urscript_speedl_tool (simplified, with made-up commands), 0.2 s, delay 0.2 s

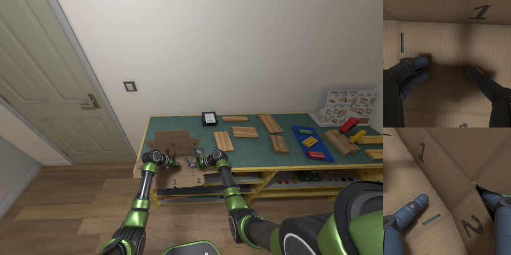R -14 807 539, -65 38 65, 46 -49 74, 56, tips 0 -36 145, 12 34 147, -12 40 146. L -147 818 470, -6 93 35, 100 6 2, 54, tips 0 37 146, 12 -35 146, -12 -34 147. Base. Camera 840, 0 71 71, 100 0 0

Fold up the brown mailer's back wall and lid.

right: speedl(in_tool([0.000, 0.000, 0.000, 0.00, 0.00, 0.00]), a=5)
right: rq_move(176)
right: set_thumb([0.000, 0.030, -0.006])
right: set_index([0.000, -0.027, -0.004])
right: set_middle([0.000, 0.066, 0.005])
left: speedl(in_tool([0.020, -0.168, -0.032, -0.12, -0.16, -0.60]), a=5)
left: rq_move(147)
left: set_thumb([0.000, -0.045, -0.005])
left: set_index([0.000, 0.022, 0.000])
left: set_middle([0.000, 0.038, -0.007])
set_base([0.000, 0.000, 0.00])
